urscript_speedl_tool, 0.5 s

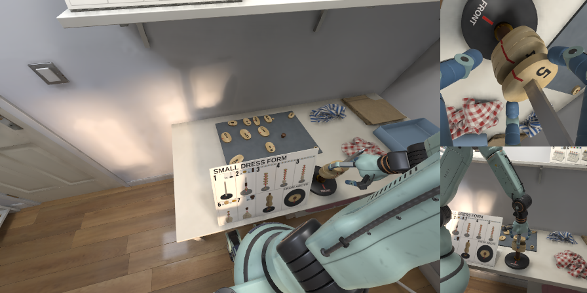R 511 557 262, -8 95 32, -26 -33 91, 81, tips 0 -47 147, 44 24 146, -43 23 146. Base. Camera 725, 0 82 57, 100 0 0

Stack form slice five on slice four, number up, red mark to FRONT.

speedl(in_tool([0.001, -0.011, 0.031, 0.00, 0.00, 0.00]), a=5)
rq_move(99)
set_thumb([0.000, -0.013, 0.001])
set_index([0.014, 0.008, 0.003])
set_middle([-0.015, 0.009, 0.002])
set_base([0.000, 0.000, 0.000])
